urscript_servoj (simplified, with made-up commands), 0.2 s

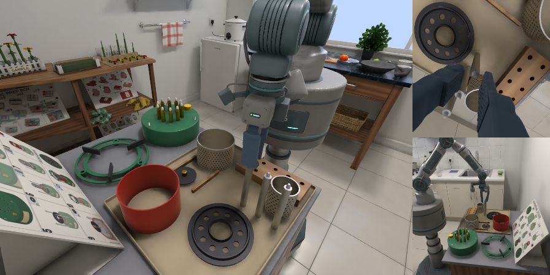R joints 4 34 110 0 37 -94, 545 -36 168, 0 0 -100, -100 1 0, 25. Torso joints 272. Base. Camera 917 19 454, -75 -35 -56, -43 90 2
servoj([0.0712, 0.5864, 1.9146, 0.0065, 0.6403, -1.6401])
rq_move(185)
set_torso([0.272])
set_base([0.000, 0.000, 0.0000])

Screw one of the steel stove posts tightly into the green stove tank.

servoj([0.0725, 0.6019, 1.9160, 0.0079, 0.6230, -1.6411])
set_base([0.000, 0.000, -0.0003])
